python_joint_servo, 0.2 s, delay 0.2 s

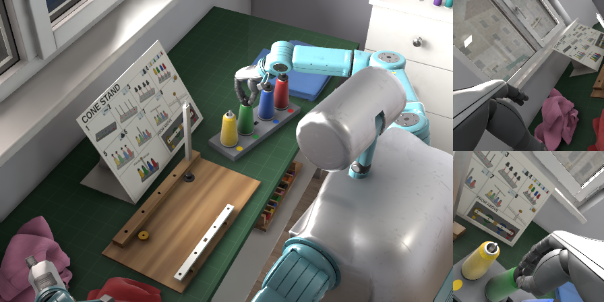R joints 86 62 -77 88 61 -57 37, 627 -391 885, 2 0 -100, 100 -9 2, 11, tips 14 30 124, 23 54 125, 6 59 125. L joints 24 52 28 105 76 -80 -18, 514 460 996, 34 -14 -93, -88 31 -36, 96, tips 15 12 123, 21 -106 124, 4 -106 125. Torso joints 226. Base. Camera -173 812 2034, 43 -59 -69, -81 -59 0
right.servo_j([1.501, 1.074, -1.345, 1.532, 1.063, -0.991, 0.653])
right.gripper.move(0.011)
right.move_thumb(0.014, 0.030, 0.124)
right.move_index(0.023, 0.054, 0.125)
right.move_middle(0.006, 0.059, 0.125)
left.servo_j([0.424, 0.907, 0.494, 1.826, 1.324, -1.389, -0.319])
left.gripper.move(0.096)
left.move_thumb(0.015, 0.012, 0.123)
left.move_index(0.021, -0.106, 0.124)
left.move_middle(0.004, -0.106, 0.125)
torso.move(0.226)
base.move(0.000, 0.000, 0.000)

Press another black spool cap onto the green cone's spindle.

right.servo_j([1.531, 1.075, -1.327, 1.541, 1.087, -1.048, 0.635])
right.gripper.move(0.029)
right.move_thumb(0.015, 0.024, 0.124)
right.move_index(0.024, 0.070, 0.125)
right.move_middle(0.006, 0.069, 0.125)
left.servo_j([0.424, 0.908, 0.496, 1.827, 1.325, -1.390, -0.319])
